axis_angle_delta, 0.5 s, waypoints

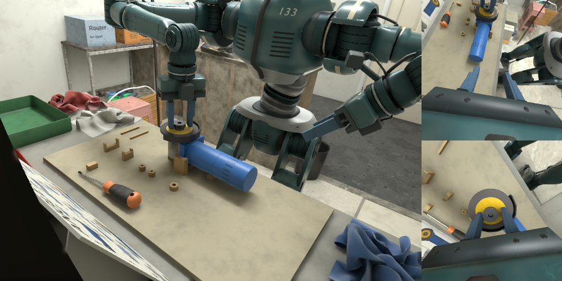R 386 -58 124, 0 0 -100, -89 46 0, 40. L 324 259 197, 0 -71 -71, -100 -1 0, 52. Base. Camera 875 406 438, -71 -52 -47, -62 78 7

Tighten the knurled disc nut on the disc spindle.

right position: 0.0 0.0 0.0; rotation: 0.06 0.01 1.00 2.1; gripper: 0.1
left position: -0.1 0.0 0.0
base: 0.0 -0.1 0.0
